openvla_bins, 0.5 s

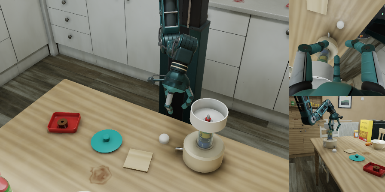R 117 36 1211, 2 78 63, 51 -55 66, 52, tips 0 -34 153, 30 17 152, -30 17 153. Camera 1009, -1 -78 -63

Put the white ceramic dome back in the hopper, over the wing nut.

107 190 197 127 125 126 89 128 128 128 128 128 128 128 128 128
